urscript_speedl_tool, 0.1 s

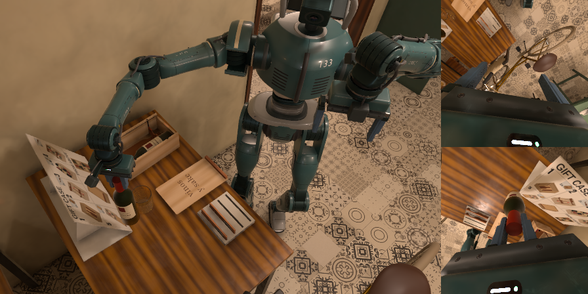R -263 909 563, 0 100 0, -99 0 13, 27. L 293 604 522, 0 100 0, 98 0 -19, 110. Base. Camera 2025, 3 79 61, 100 -4 0

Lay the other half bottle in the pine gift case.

speedl(in_tool([0.000, 0.000, 0.000, 0.00, 0.00, 0.00]), a=5) # right
rq_move(255) # right
speedl(in_tool([0.000, 0.000, 0.000, 0.00, 0.00, 0.00]), a=5) # left
rq_move(0) # left
set_base([0.066, 0.079, -0.62])
